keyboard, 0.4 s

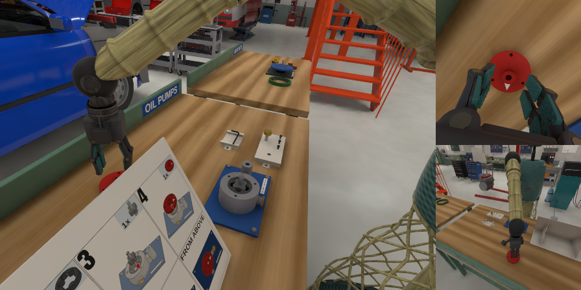R -245 401 487, 0 100 0, 99 0 15, 56. Base. Camera 477, 4 55 84, 100 -8 0

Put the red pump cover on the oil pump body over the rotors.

> d1 f17 s2 x15
